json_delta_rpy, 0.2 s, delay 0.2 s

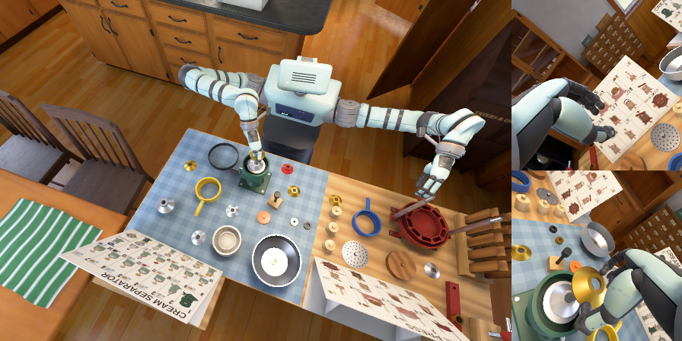R 518 -76 232, -3 4 -100, 87 50 -1, 33, tips 14 8 92, 13 70 92, 5 38 53. L 538 444 360, 33 -3 -94, -94 7 -34, 28, tips 13 -19 105, 20 -60 105, 6 -60 106. Base. Camera 962 53 970, -45 -13 -88, -33 94 3

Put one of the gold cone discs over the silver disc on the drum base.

{"right": {"position": {"x": -0.3, "y": 1.1, "z": -9.9}, "rotation": {"roll": 4.8, "pitch": 2.9, "yaw": 0.2}, "grip": 0.22}, "left": {"position": {"x": -0.2, "y": 0.3, "z": 0.0}}}
